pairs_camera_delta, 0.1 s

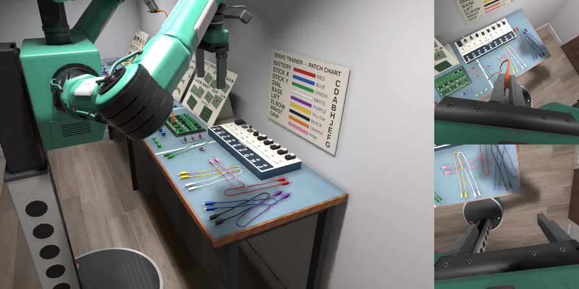R -18 -169 830, 0 90 44, 44 40 -80, 110. L -218 -469 1118, 52 81 26, -23 43 -87, 10. Base. Camera 669, 0 -90 -44

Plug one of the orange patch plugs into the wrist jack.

R: position x=+0 y=+0 z=+0 | L: position x=+0 y=+0 z=+0 grip=-10 | base forward=+0 left=+0 turn_left=+0.0
